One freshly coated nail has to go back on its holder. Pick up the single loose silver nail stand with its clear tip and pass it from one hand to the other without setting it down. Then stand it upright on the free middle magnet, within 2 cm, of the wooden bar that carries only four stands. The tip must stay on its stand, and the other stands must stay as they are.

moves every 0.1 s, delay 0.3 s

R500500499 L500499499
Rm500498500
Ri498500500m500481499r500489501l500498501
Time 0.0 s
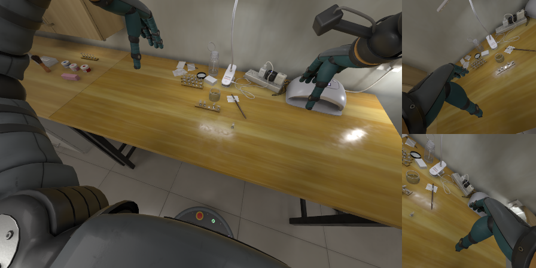C556 R573560326500600500531500595096t515488623i521606624m504606625r487607622l472604602e602542254 L464545347500600500470500405096t515512623i521394624m504394625r487393622l472396602e410535294

Ri496500500m500456485r500458494l502476507
Ri495500500m502445462r502437467l506446496
Rm502458456r503449447l507439468
Ri498500500m502482468r502476456l505461455
Rr501496479l501489465
Rm500499494l500501483
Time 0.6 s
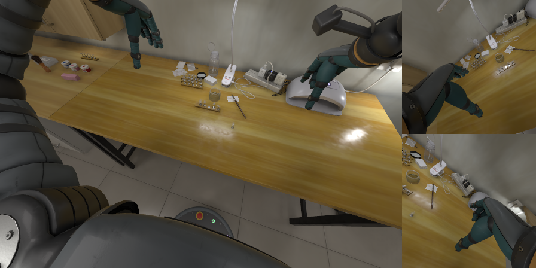C556 R573560326500600500531501595076t515488623i517605624m505553600r488551603l476563606e602542255 L464545347500600500470500405096t515512623i521394624m504394625r487393622l472396602e410535294

Rm500500496r500500498
Rr500501496l501500497 Lm500502500
Li498500500m500519499r500511501l500502501
Rr500500498 Li496500500m500544485r500542494l502524507
Rr500500499 Li495500500m501555462r502564467l506554496
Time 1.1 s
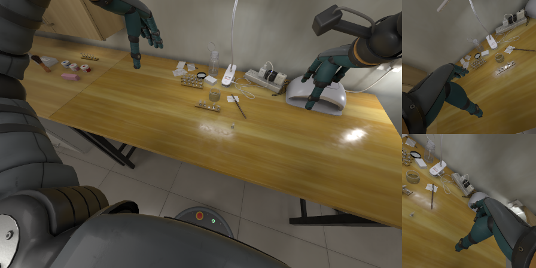C556 R573560326500600500531501595072t515488623i516605624m506543576r490539570l478539561e602542255 L464545347500600500470500405096t515512623i521394624m504394625r487393622l472396602e410535295

Lm502542456r503551448l507561468
Li498500500m502518468r502524456l504538454
Lm501504487r501504479l502512463
Lm501501494l500500483
Lm500500496r500499495l501500494
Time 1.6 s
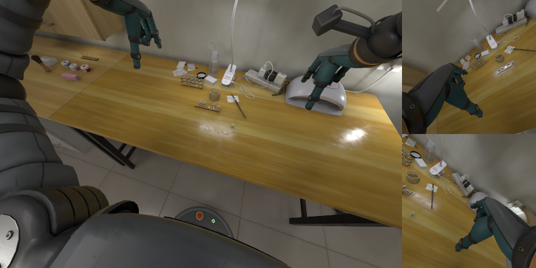C556 R573560326500600500531501595072t515488623i516605624m506544575r490540566l479539560e602542255 L464545347500600500470500405072t515512623i516396624m505455585r490460581l478458587e410535294

R496499500t500506501i500495501
R489499502t500511501i500489501 Lr500500498
R485500504t500511501i500489501 Lr500500499
R484500504t500510500i499488496
R488499503t500510494i499487487
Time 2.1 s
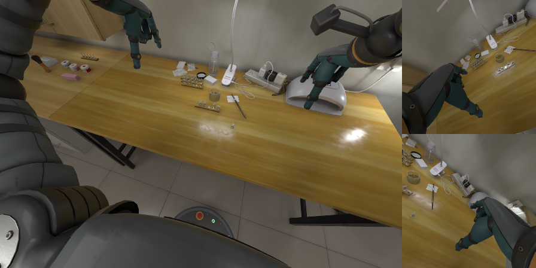C556 R572560326500600500531501595067t515491624i516602625m506544575r490540566l479539560e601542255 L464545347500600500470500405072t515512623i516395624m506456575r490460567l479461559e410535295

Rt500512486i501486483
Rt500512483i501489487 L501500498
Rt501509487i502490494
Rt501511494i501490499
Rt501510498i501495500
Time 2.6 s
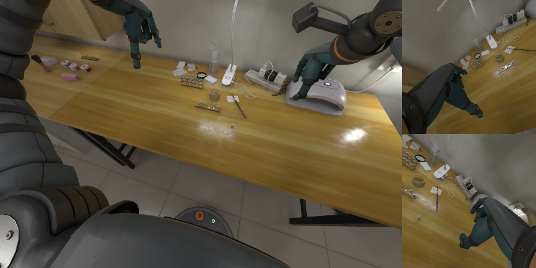C556 R566560328500600500531501595036t516511616i516579611m506544575r490540566l479539560e598541259 L464545347500600500470500405072t515512623i516394624m506456575r490460566l479461559e410535294

Rt501511500i500495500
R501500497t500501500i500499499l500500499
Rt499495500m500500499r500500499
Rt500497500i500497500m501500500
Rt500503500m501500500
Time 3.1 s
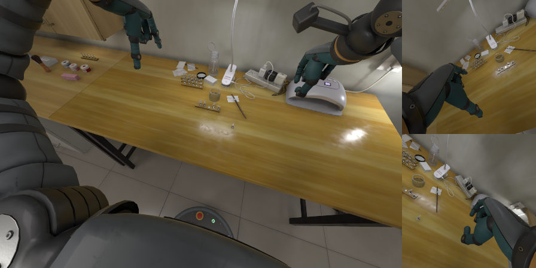C556 R566560328500600500531501595015t517526607i517568608m506544575r490540566l479539560e598541259 L464545347500600500470500405072t515512623i516394624m506456575r490460566l479461559e410535294

Rm500500501
Rt501505500i500499500m499500500
Rt500500499i500499500
R498500499500500501500t500499500
R496502499500499503500t500499500
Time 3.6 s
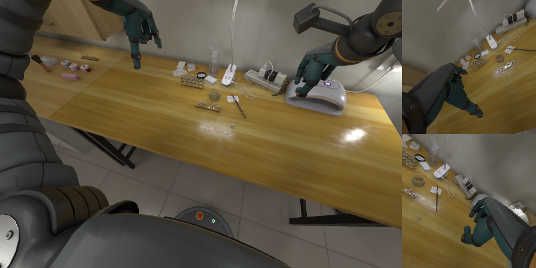C556 R566560328500600500531501595014t517525607i517565608m507544574r490540566l479539559e599541259 L464545347500600500470500405072t515512623i516394624m506456575r490460566l479461559e410535294

R493504499499499505500m500500499
R489506498498499508500t501503500m501500500e500501500
R484508498498498511500t500501500e500501500
R481508497498498513500t500501500i500501500m500500501e501505499
R477509496496498515500t500501500e499506502
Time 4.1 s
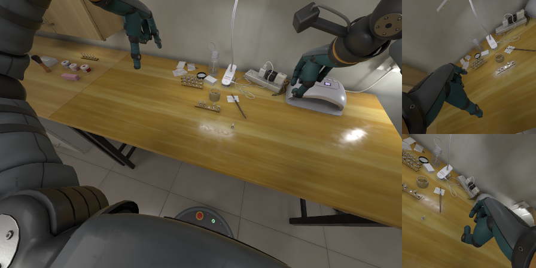C556 R563561328494600498530504595013t517526607i518565608m506544574r490540566l479539559e599542259 L464545347500600500470500405072t515512623i516394624m506456575r490460566l479461559e410535294

R474509495495499518500e499506502
R471507494494499521500e501507499
R469505492493500524500e501507498
R467502492492501527500e501508499
R466498492490503529500e501509499
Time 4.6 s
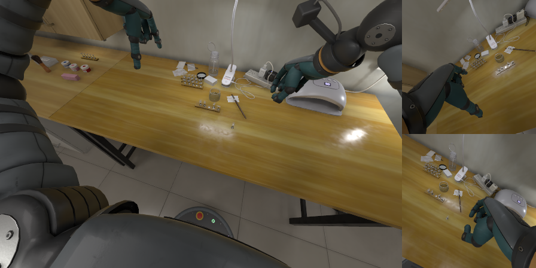C556 R551565326469595492524516596011t517528607i518566608m506544574r490540566l479539559e599544259 L464545347500600500470500405072t515512623i516394624m506456575r490460566l479461559e410535294

R466493491488504531500e500509500
R467489492486505533500e501511498
R471484495484507535500e501510498
R476478498481509536500e500510499
R482474502478511537500e500510499
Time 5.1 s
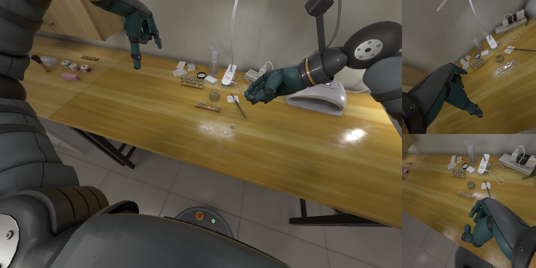C556 R529563322422558478510546588011t517528607i518566608m506544575r490540566l479539559e600549258 L464545347500600500470500405072t515512623i516394624m506456575r490460566l479461559e410536294

R488472507476512538500e500512498
R497472513473514539500e501513496
R506474519471515540500e500513497
R512481523470514539500e499513498
R510493521471510535500e498513499
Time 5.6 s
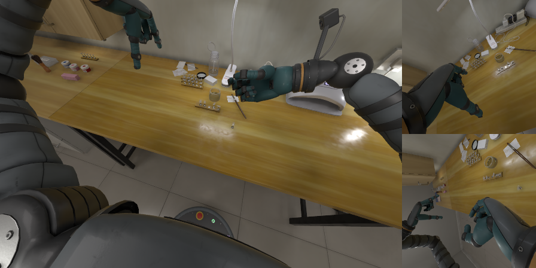C556 R517549323401492486485574566011t517528607i518566608m506544575r490540566l479539559e600554256 L464545347500600500470500405072t515512623i516394624m506456575r490460566l479461559e410535294

R500506515474504529500e494515504
R492515510477500526500e491516507
R489521510478500524500e490517507
R491523516475504522500e489516508
R496521527471510521500e488512510
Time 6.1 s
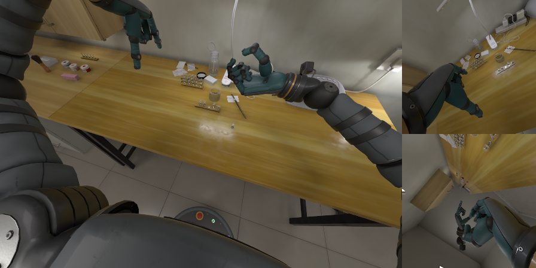C556 R521541337432433530438574525011t517528607i518566608m506544575r490540566l479539559e600561256 L464545347500600500470500405072t515512623i516394624m506456575r490460566l479461559e410535294

R501518534469515518500e488507512
R503519533468516515500e488503513
R503523527468515513500
R501528520468514511500
R499532512468513510500
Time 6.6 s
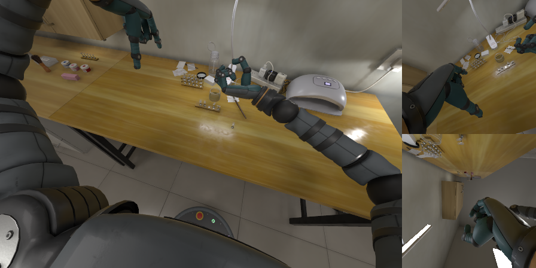C556 R519553351465437569416554506011t517528607i518566608m506544575r490540566l479539559e594568260 L464545347500600500470500405072t515512623i516394624m506456575r490460566l479461559e410535294

R498535505468511509500e489501510
R501536500468511509500
R509536497466514511500
R517534495465517515500
R522531492465519518500e497503501
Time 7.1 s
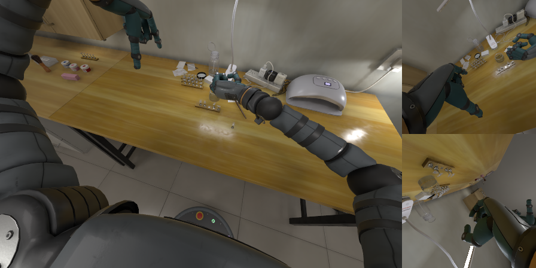C556 R521574362498494600406535500011t517528607i518566608m506544575r490540566l479539559e588569265 L464545347500600500470500405072t515512623i516394624m506456575r490460566l479461559e410535294

R522528487466519519500e497505500
R517525483469517518500e498504500
R513521481471516516500e498502501
R509516479473514514500e498502501
R506512479476512512500e498502501
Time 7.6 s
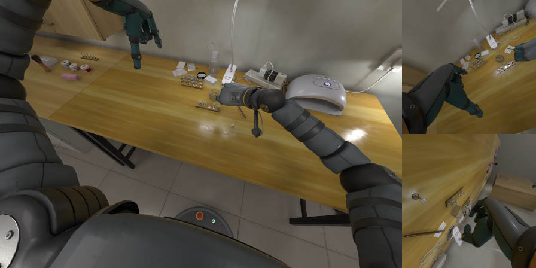C556 R531595357520559578402509517011t517528607i518566608m506544575r490540566l479539559e586571267 L464545347500600500470500405072t515512623i516394624m506456575r490460566l479461559e410535294

R504510480479510510500e498501501
R503507481482508508500e498502500
R502504483485507507500
R501503486488506506500
R501501490491504504500
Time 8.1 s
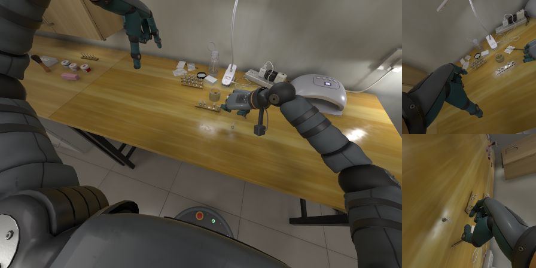C556 R534603346516590541407500537011t517528607i518566608m506544575r490540566l479539559e586572266 L464545347500600500470500405072t515512623i516394624m506456575r490460566l479461559e410535294

R501501493494502502500
R500500496497501501500
hold
hold
R501506498
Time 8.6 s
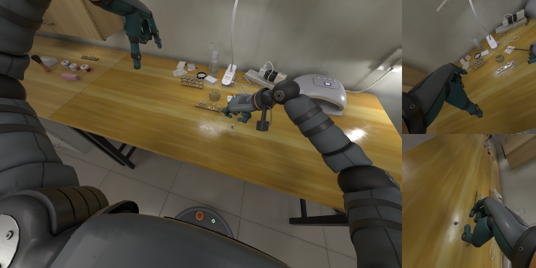C556 R534605339510598519411500546011t517528607i518566608m506544575r490540566l479539559e586572266 L464545347500600500470500405072t515512623i516394624m506456575r490460566l479461559e410535294

R502514498
R502519498r500500501
R501519498
R500515498
R500510499
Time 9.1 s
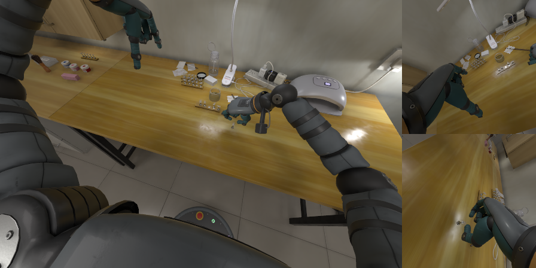C556 R535608338510598518411500546011t517528607i518566608m506544575r490540566l479539559e586574266 L464545347500600500470500405072t515512623i516394624m506456575r490460566l479461559e410535294

R500505499
R501503499
hold
R500501499
hold
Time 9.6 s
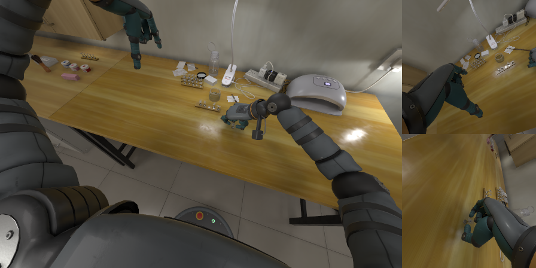C556 R535616338510598518411500546011t517529607i518566608m506544575r490540566l479539559e585577264 L464545347500600500470500405072t515512623i516394624m506456575r490460566l479461559e410535294

hold
hold
Rt500505500i500495500 L504503500499500498500t500495501i500505501
R500500499 L508508502498500495500t500489501i500510501
R500501499i501495500 L511512503497501493500t500488501i500511501
R500502499i501495500 L513515504497501491500t500487500i500513500
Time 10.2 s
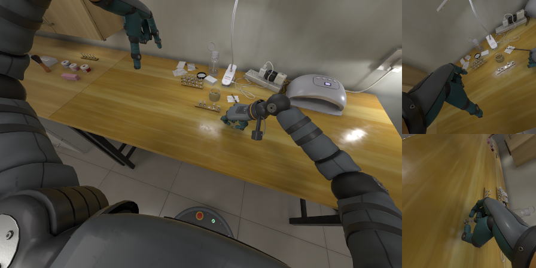C556 R535616338510598518411500546011t517529607i518566608m506544575r490540566l479539559e585577264 L464545347500600500470500405072t515512623i516394624m506456575r490460566l479461559e410535294

Rt500501500i501495500 L515517505496501489500t500488500i500513500
Rt500501500i500495500 L517519504495501488500t500487500i500513500
Rt500503500i500495500 L516519504495501488500t500486500i500513500
Rt500503500i500495500 L516518504496501488500t500488500i500513500
Rt500503500i501495500 L515517504496501488500t500490500i500512500
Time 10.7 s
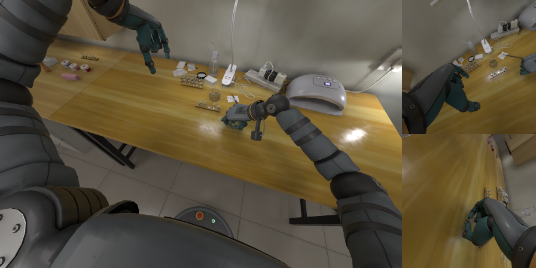C556 R534617338510598518411500546002t517534607i519558608m506544574r490540566l479539559e585577264 L470552349514599494468499405046t515495624i516413625m506456575r490460566l479461559e409539295

Rt500503499 L515517503495501488500t500492500i500511500
Rt500499499i500499499r500500499 L515516502495501488500t500491500i500504500
Rm500500499 L514515501495501487500t500497500i500504500
L514515501495501487500t500497500i499502500
Rt500501499i500498499m500500498r500501499l500500499 L513514501495501488500t500500499i500501500m500500499
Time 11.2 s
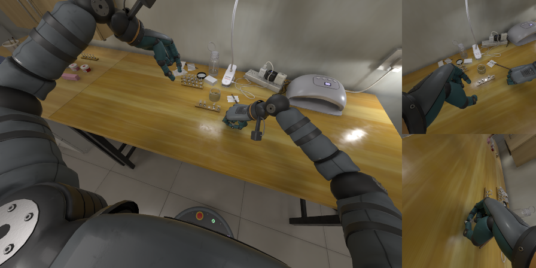C556 R534617338510598519411500546000t517536607i519553609m506543574r490540566l479539559e585577264 L480563352537592484465497406019t515478624i516431625m506456575r490460566l479461559e409545294

L513514500496502488500t500499500i500501500r500500499
L513514499496502488500
Rr500500499 L513513499495501488500t500499500i500501500
L513512499495501488500i500501500m500500499r500500499l500499499
L513511498495501488500t500499500m500500501r500500501l500499500
